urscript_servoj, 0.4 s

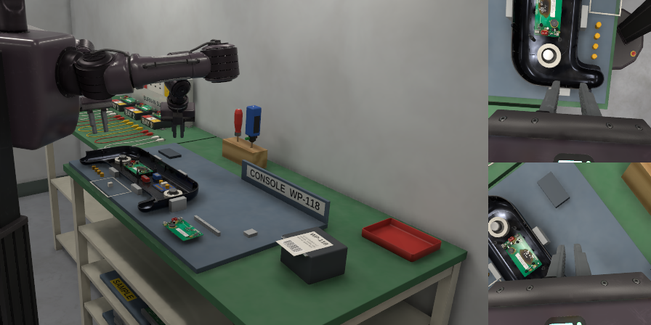R joints 109 66 -114 116 -58 -8 116, 515 -245 152, 40 16 -90, 38 -93 0, 13. L joints 106 22 -119 83 -59 35 29, 508 53 131, -20 -28 -94, -81 59 0, 30. Torso joints 772. Base. Camera -1026 -919 664, 90 26 -34, 29 -96 4
servoj([1.8982, 1.1554, -1.9965, 2.0298, -1.0037, -0.1413, 2.0165]) # right
rq_move(224) # right
servoj([1.8490, 0.3812, -2.0772, 1.4506, -1.0237, 0.6135, 0.5082]) # left
rq_move(184) # left
set_torso([0.772])
set_base([0.000, 0.000, 0.0000])

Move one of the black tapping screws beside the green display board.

servoj([1.8289, 1.1249, -2.0761, 2.2065, -0.8508, -0.1576, 1.7387]) # right
servoj([1.8471, 0.3796, -2.0782, 1.4481, -1.0225, 0.6133, 0.5077]) # left
